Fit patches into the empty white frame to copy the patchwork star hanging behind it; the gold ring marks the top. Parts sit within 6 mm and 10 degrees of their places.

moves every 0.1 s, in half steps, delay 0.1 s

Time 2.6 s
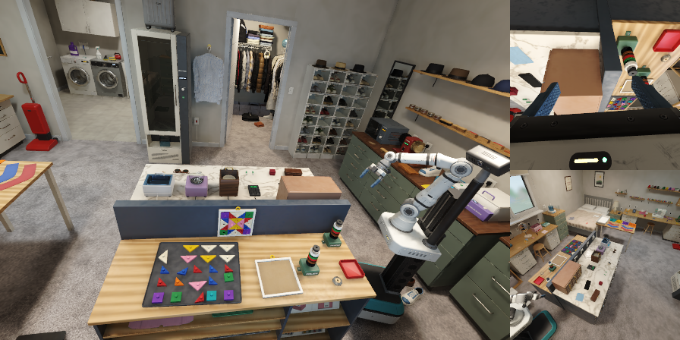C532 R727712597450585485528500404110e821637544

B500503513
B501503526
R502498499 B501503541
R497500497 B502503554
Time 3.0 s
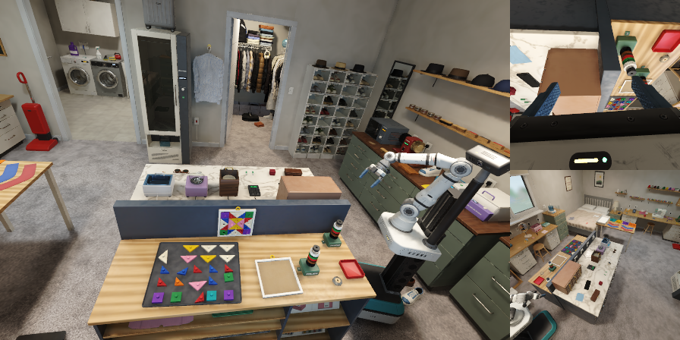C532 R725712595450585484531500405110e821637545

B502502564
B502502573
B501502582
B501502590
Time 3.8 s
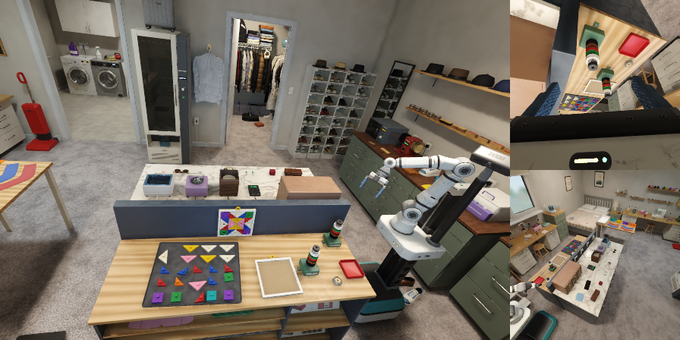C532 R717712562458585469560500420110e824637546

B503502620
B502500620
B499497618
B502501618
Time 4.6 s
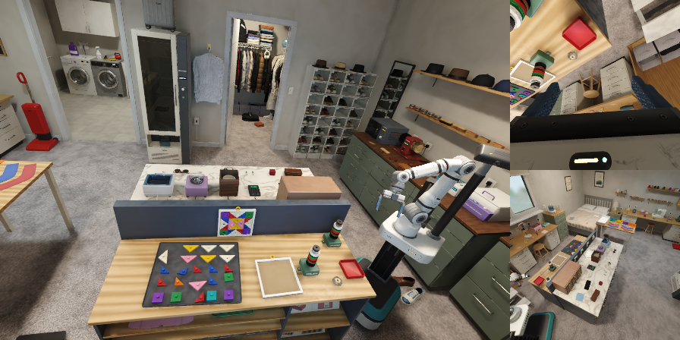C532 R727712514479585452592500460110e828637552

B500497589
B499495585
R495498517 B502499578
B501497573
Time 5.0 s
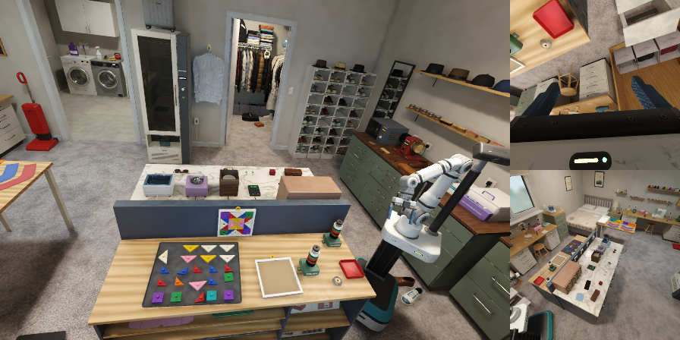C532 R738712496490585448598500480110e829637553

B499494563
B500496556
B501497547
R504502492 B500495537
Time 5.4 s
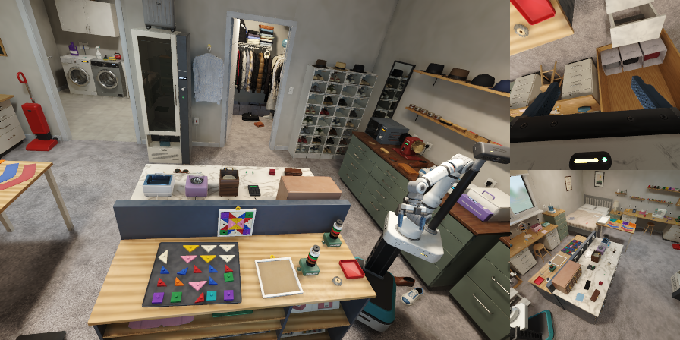C532 R748712484496585448600500493110e830637555

R495498510500502500500 B501495527
hold
hold
R498500501
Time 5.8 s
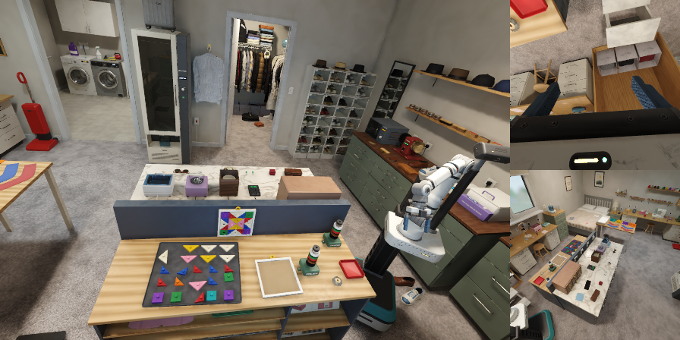C532 R751712481498585448600500497110e831637556

hold
hold
hold
R498500501
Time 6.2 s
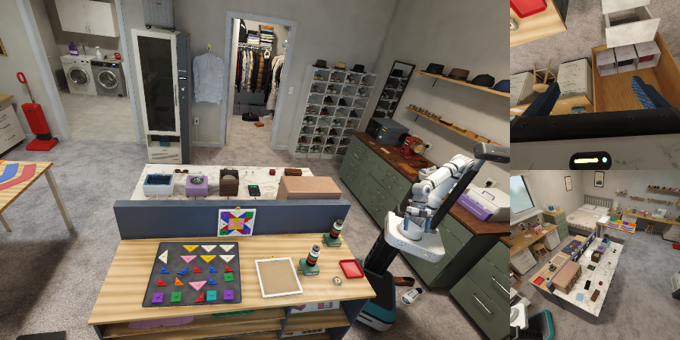C532 R751712481498585448600500497110e830637556

hold
hold
hold
B500500500
B501500497
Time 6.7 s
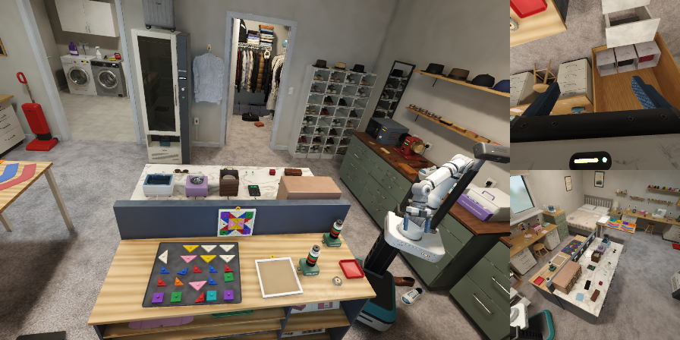C532 R751712482498585448600500497110e830637556

B504500490
B508500479
B512500464
B515500451
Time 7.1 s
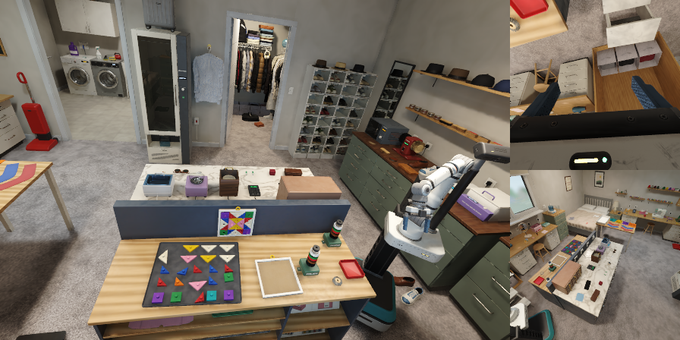C532 R750712482498585448600500496110e830637555

R499500503 B518500438
B520500430
R498500501 B523500421
B525500411
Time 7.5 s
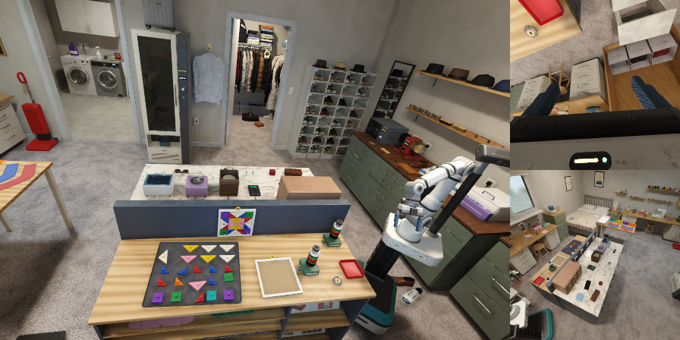C532 R737712485491585449599500484110e826637547

B526500402
B525500393
B527498385
R494502502500502500500 B529497383
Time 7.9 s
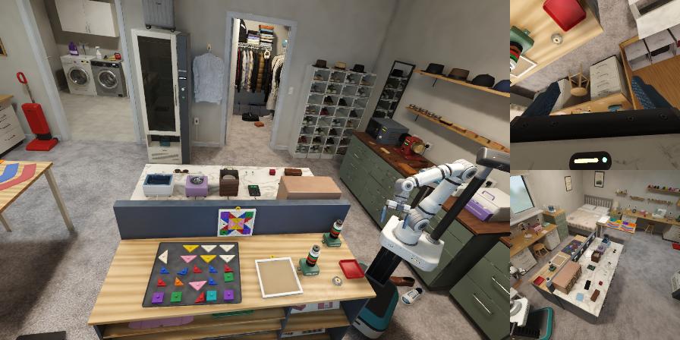C532 R719712492482585451594500465110e818637536

B528500385
R508498499 B528498382
B530495387
B526499398
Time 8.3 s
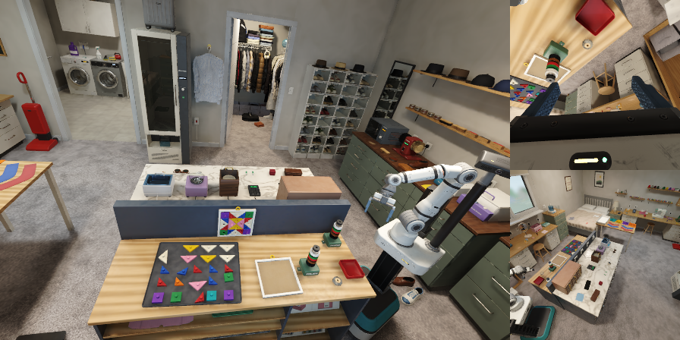C532 R701712508469585458582501442110e806637526

B522501403
B523496415
R488504507 B519496425
B514499434
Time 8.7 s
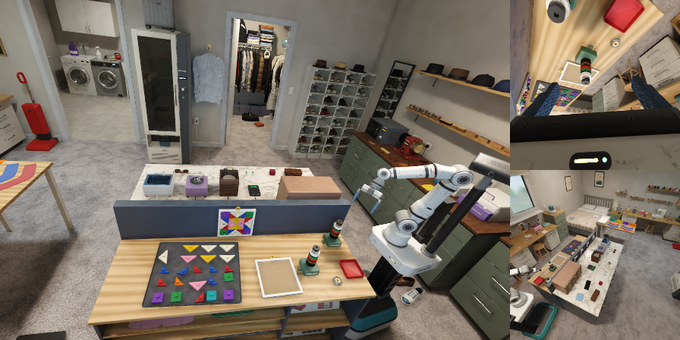C532 R686712525461585465567501426110e795637520

B513496446
B510495460
R491504505499498498500 B504497472
R508496493
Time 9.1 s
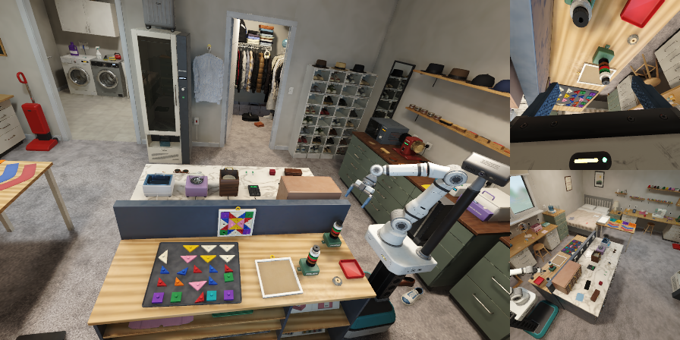C532 R680713536458585470557500418110e788637516

hold
R494502502
hold
hold
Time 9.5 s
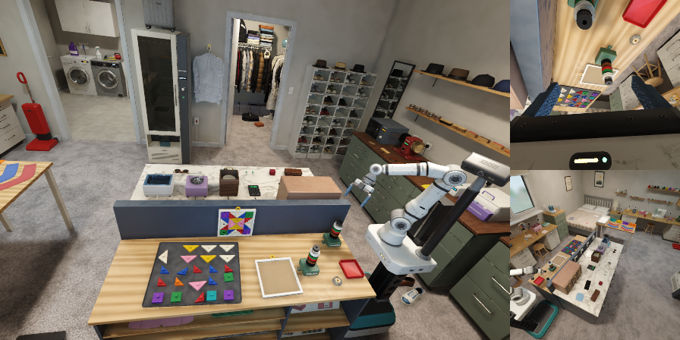C532 R681712537457586471556500417110e787637516

hold
hold
hold
hold
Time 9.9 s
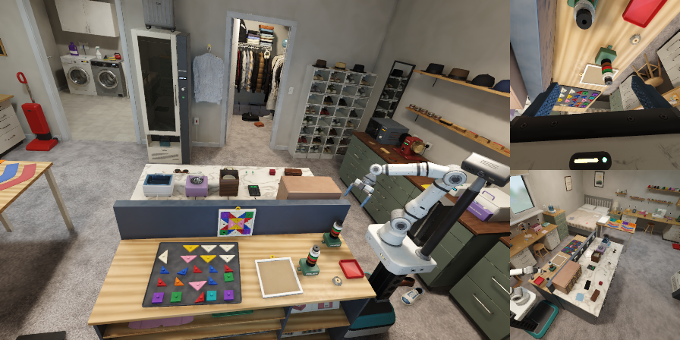C532 R681712537457586471556500417110e787637516

hold
R492504490500502500460 B500500500
R484510478503502501460
R470516464503502501460
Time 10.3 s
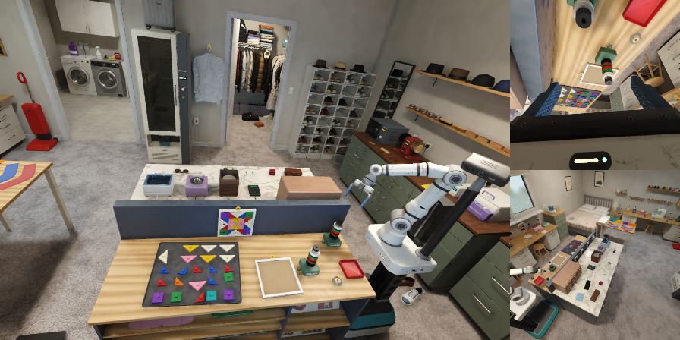C532 R680713536457586471556500417104e787637516

R461520452503502501460
R447526436503500501460
R438532425501498504460
R434534418501498504460
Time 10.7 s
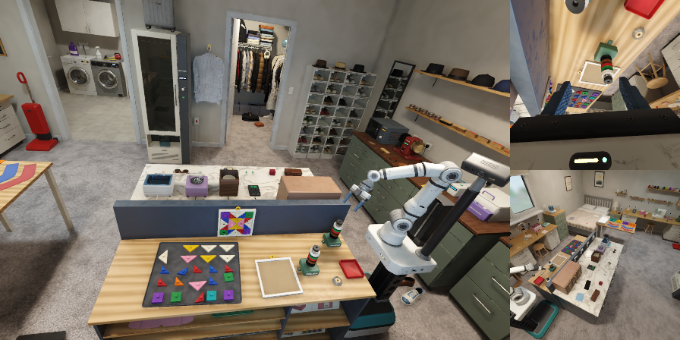C532 R671718525456586473555503417068e784636522

R434536418502500506467
R434534418500502506500
R432534418499504504500
R432534418498504505500
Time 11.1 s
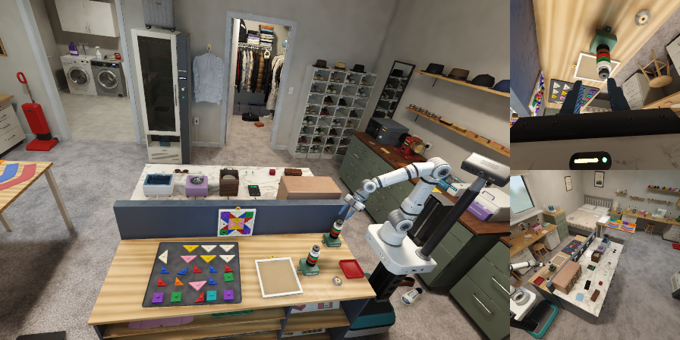C532 R657725508453585475555505417032e770634527

R432536418498506507500
R433536420498506507500
R432534418498508507500
R432534418496508506500
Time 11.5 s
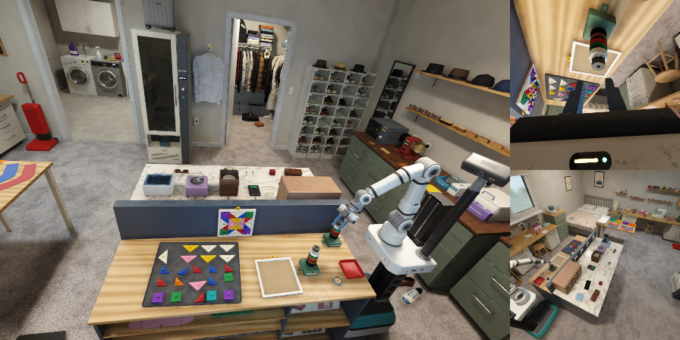C532 R643732492449583476551507414030e753634524

R434534418496510506500
R434534418496512508500
R432534418496512508500
R432534418495512508500
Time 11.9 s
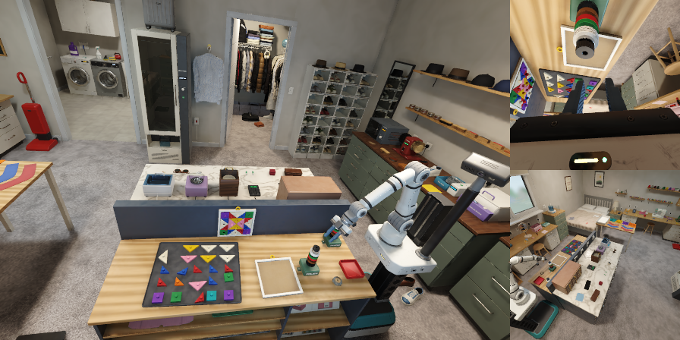C532 R630739475444580478544507411030e736638516

R432536418494512506500
R432534418494512506500
R432534418494514506500
R433534420493514509500
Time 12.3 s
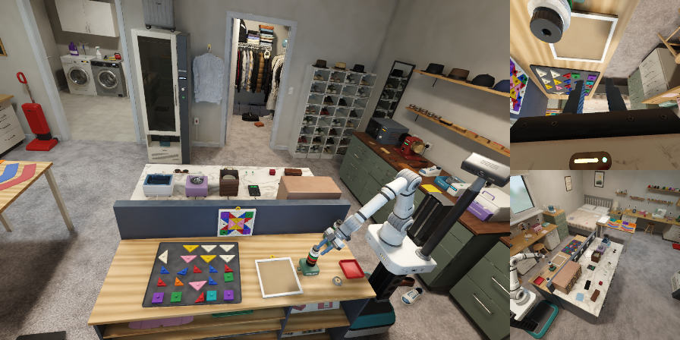C532 R616747459439577480537505407030e721646505

R433534422493514509500
R441528432493516509500
R450522444491518510500
R464514460492516507500
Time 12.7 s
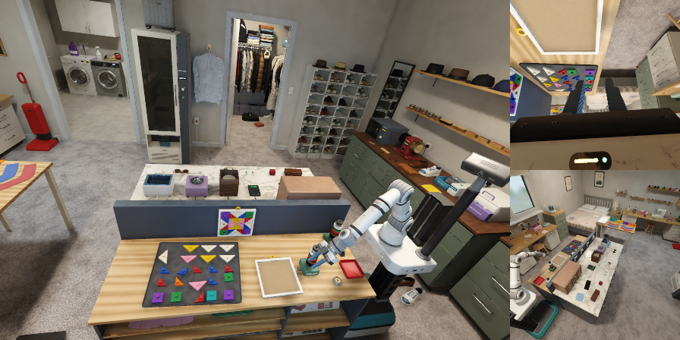C532 R603753444433572484526503404030e710657494

R475510473494512506500
R486504486
hold
hold
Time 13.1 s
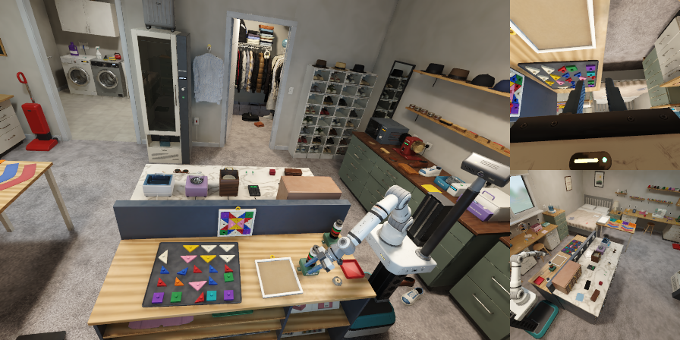C532 R599755439429569486520500402030e706662488

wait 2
R501502502
R501510502e500510500
R500522500e500524500
R500536500e500538500
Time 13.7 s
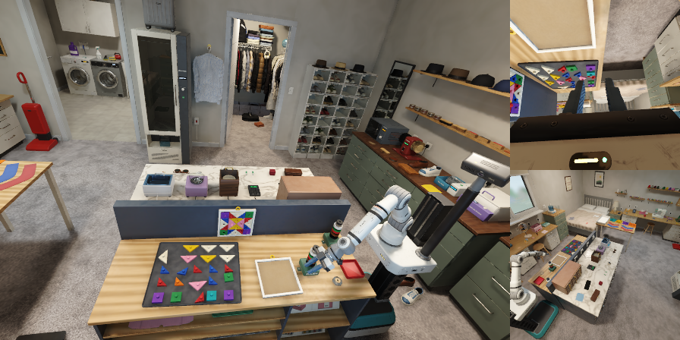C532 R599756439429569486520500402030e706663488

R500546500e500544500
R500554500e497550497
R500554500e497548497
R500548500e497546499
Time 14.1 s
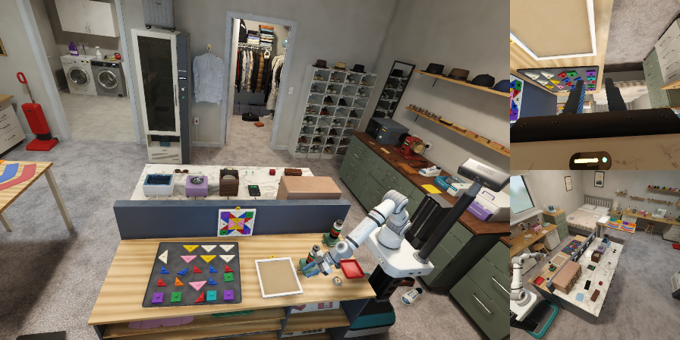C532 R599765439429569486520500402030e705671488

R501542502e500544500
R501542502e500544500
R500540500e500542500
R502542499e500542500
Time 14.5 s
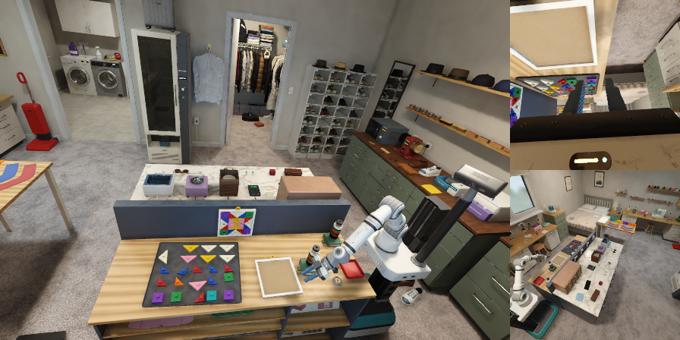C532 R599775439429569486520500402030e705681488

R502540499e502542499
R500542500e500544500
R500540500e500544500
R500546500e500546500
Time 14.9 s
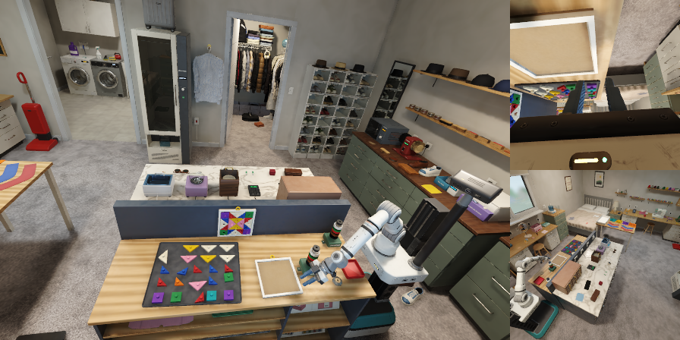C532 R599783439429569486520500402030e705689488

R500546500e500546500
R500546500e500546500
R500544500e500544500
R500542500e500542500
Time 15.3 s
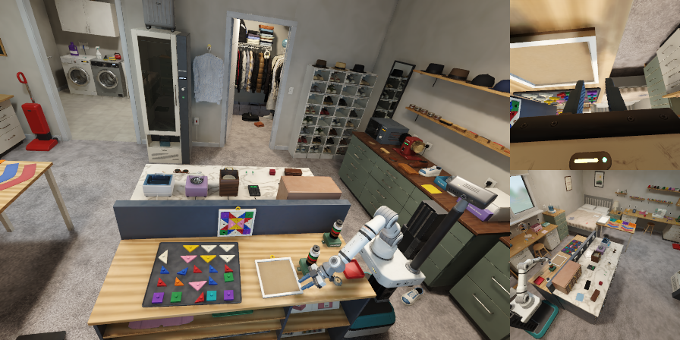C532 R598793439429569486520500402030e705699488

R500534500e503538501
R500522500e506532504
R501510502
hold
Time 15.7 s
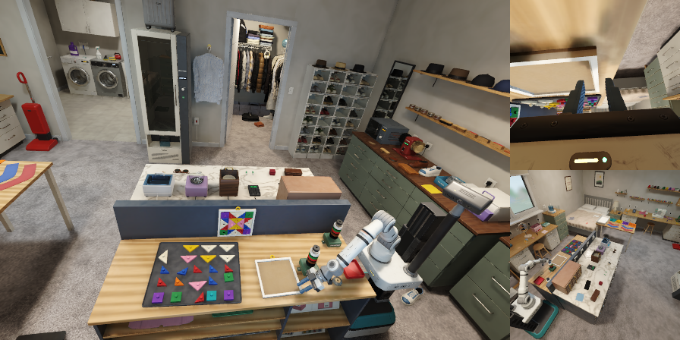C532 R598800439429569486520500402030e705706488

R500500500
hold
hold
hold
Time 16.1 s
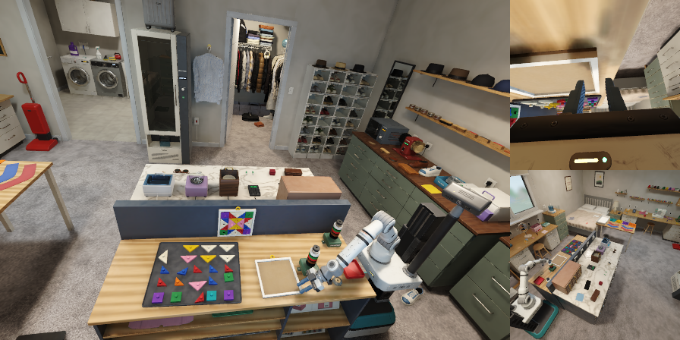C532 R598800439429569486520500402030e706707489

R500514500498502501500
R497526499
R497534499
R499528498
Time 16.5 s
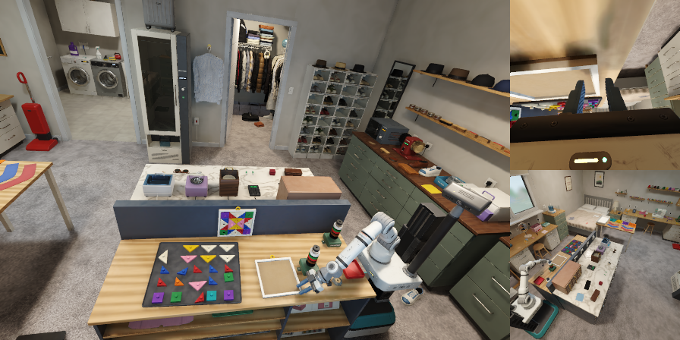C532 R598804439429569486519499402030e705708488

R501520502
R500512500
hold
R502502499
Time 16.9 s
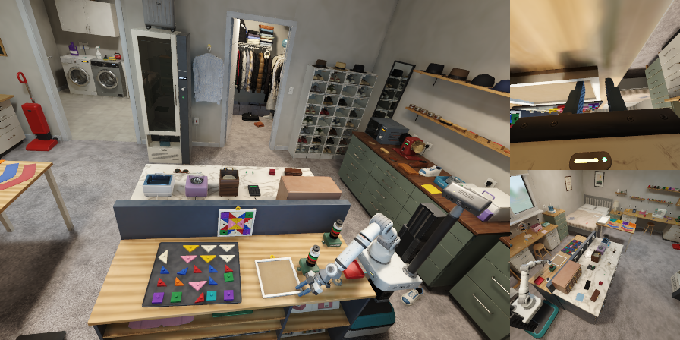C532 R598807439429569486519499402030e703710487

hold
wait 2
R500500500500500500470
hold
hold
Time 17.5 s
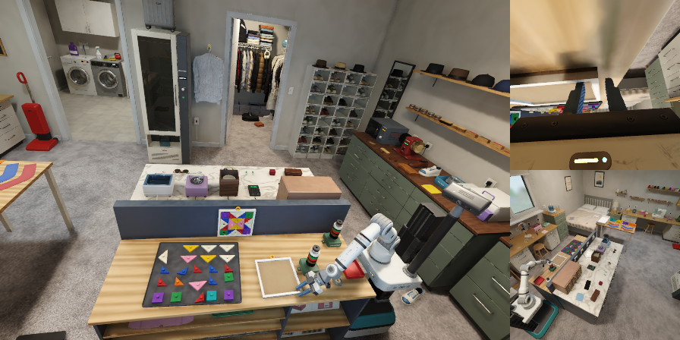C532 R598808439429569486519499402030e703710487

hold
hold
hold
hold
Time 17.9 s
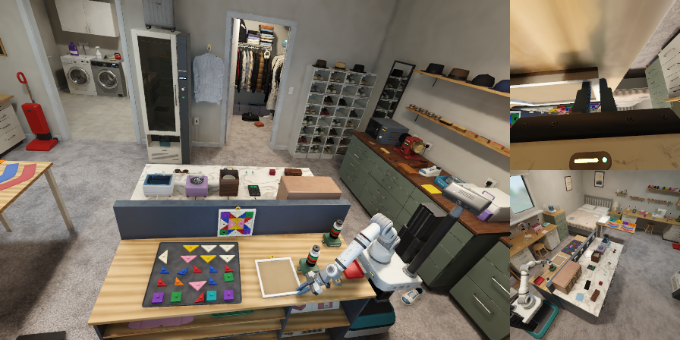C532 R598808439429569486519499402012e703710487

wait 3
R496500499
R489500500499502498500
R477500500
R463498503499504498500
R448498504
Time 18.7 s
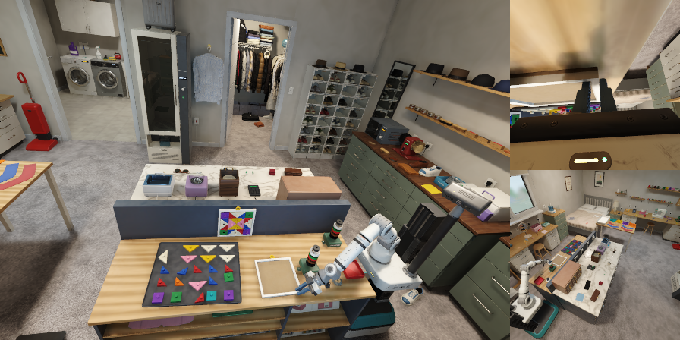C532 R597808438430570486518499402013e702711486

R435498502501502502500
R430498502499502503500
R430498500
R431498498499500503500
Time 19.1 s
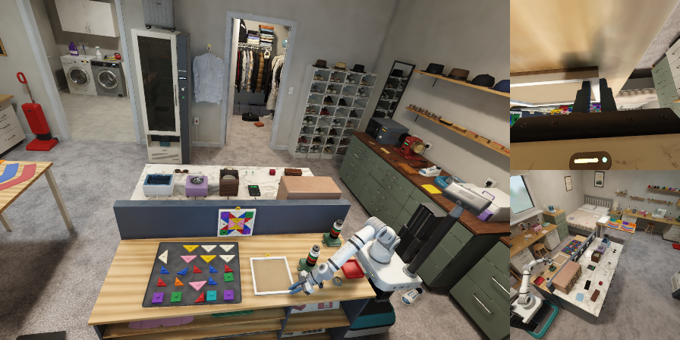C532 R585808439429570489514499401013e696718486

R432498495499500503500
R434498494
R435498492
R435500492
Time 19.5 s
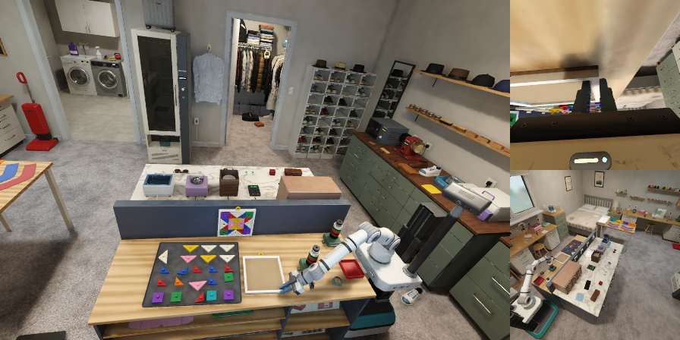C532 R572808439429570491512499401013e689728485

R436500489
R436498489
R446498492
R459498494
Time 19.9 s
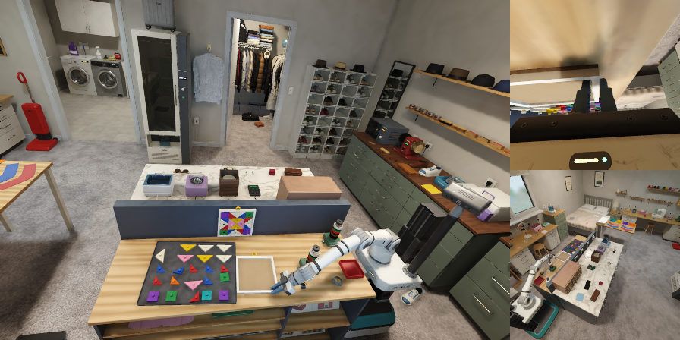C532 R560808437429570491512499401013e682742483

R470498494
R481498494
R490498497
hold
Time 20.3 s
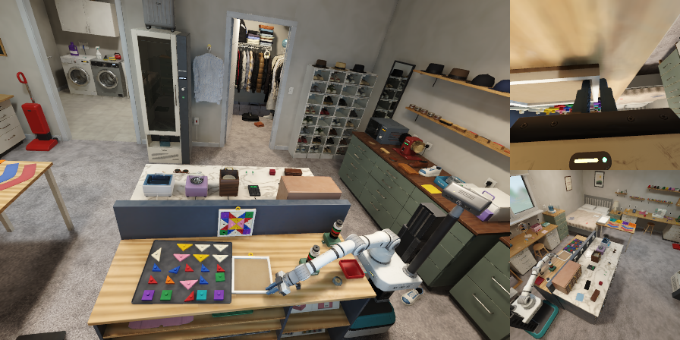C532 R554808436429570491512499401013e678751483

hold
R491500499
R484500497
R477500496499496503500
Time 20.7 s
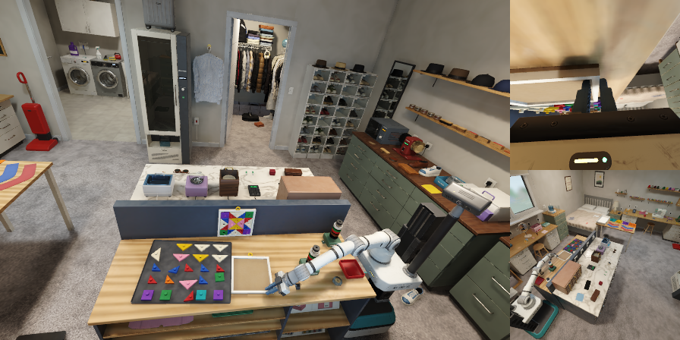C532 R553808436429570491512499401013e678753483

R479498495499496504500
R486498497
hold
hold
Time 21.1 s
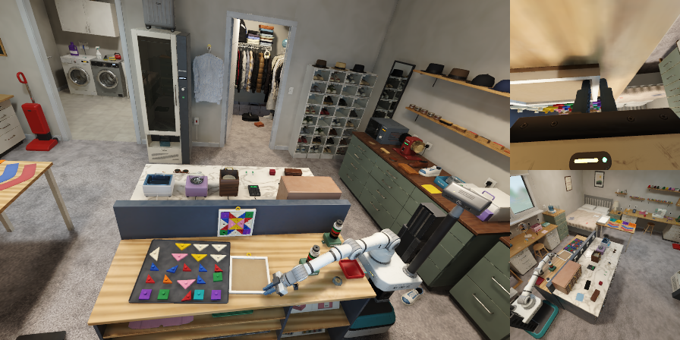C532 R551808436428569491512499401013e676760482

R500500500500500500500
hold
hold
hold
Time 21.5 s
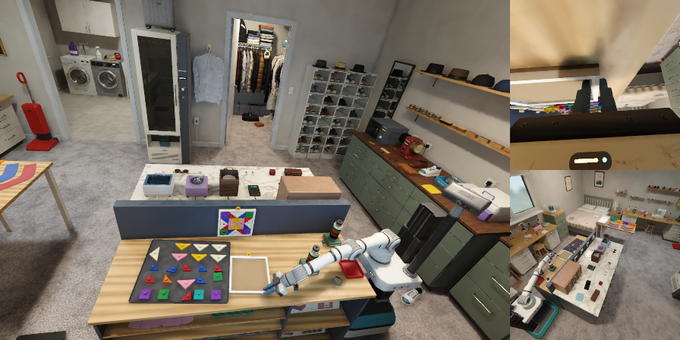C532 R551808436428569492511500401013e676761482

R500500500500500500500
hold
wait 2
R500500500500498500540
R500500500500498500540
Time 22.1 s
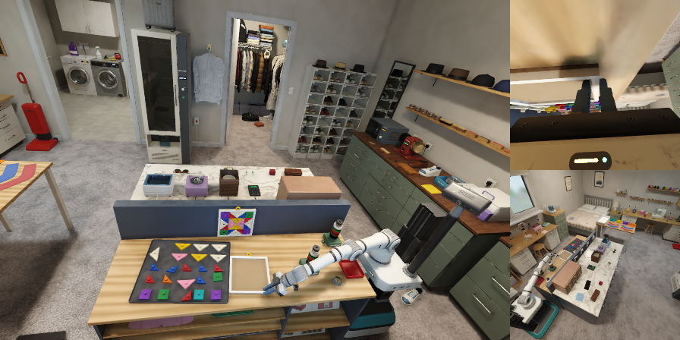C532 R551808436428569493510500401013e676762482

R500500500500498500540
R500498500498498501540
R500498500500498500540
R500498500500500500540
